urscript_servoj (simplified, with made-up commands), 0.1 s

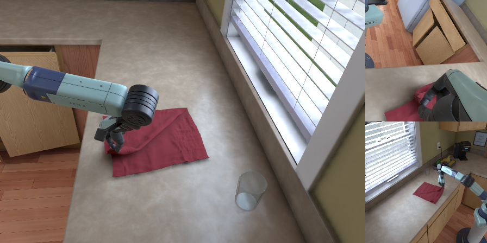R joints 101 -49 129 60 57 115 -147, 274 489 995, 2 6 -100, -99 -10 -3, 0, tips 16 40 123, 17 54 124, 7 45 63, -10 43 56, -22 42 51. Camera 808 187 1614, -51 56 -65, 70 72 7
servoj([1.7671, -0.8467, 2.2478, 1.0409, 0.9985, 2.0030, -2.5589])
rq_move(255)
set_thumb([0.016, 0.040, 0.123])
set_index([0.017, 0.054, 0.124])
set_middle([0.007, 0.045, 0.063])
set_ring([-0.010, 0.043, 0.056])
set_little([-0.022, 0.042, 0.051])

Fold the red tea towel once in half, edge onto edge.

servoj([1.7882, -0.9118, 2.2653, 1.0594, 0.9503, 1.9895, -2.6913])
set_thumb([0.017, 0.051, 0.119])
set_index([0.019, 0.043, 0.120])
set_ring([-0.010, 0.044, 0.056])
set_little([-0.021, 0.041, 0.051])
